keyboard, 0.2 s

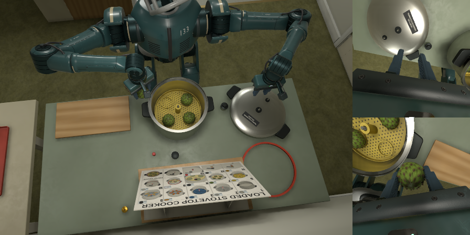R -135 936 449, -1 100 -1, -77 -1 -63, 54. L 363 938 451, 0 100 0, -99 0 -13, 34. Base. Camera 1962, 1 94 34, 100 -1 0

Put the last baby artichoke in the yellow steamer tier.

R> d53 f8 w12 q7 x9
